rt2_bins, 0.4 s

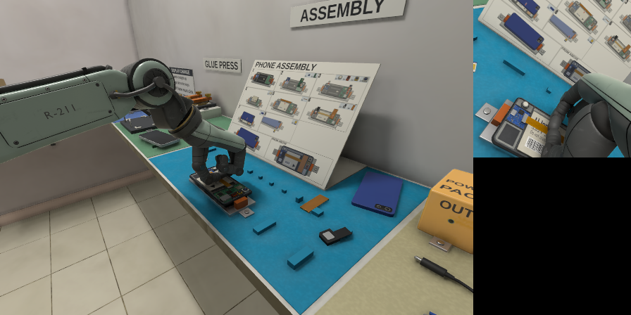R 490 192 23, 1 1 -100, 98 21 1, 0, tips 22 47 127, 27 60 128, 8 53 78, -14 51 69. Camera 375 -263 301, 29 86 -43, 94 -34 -4

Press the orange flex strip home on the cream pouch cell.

0 127 129 143 128 128 128 255 128 128 128 128 128 128 128 129 127 128 128 128
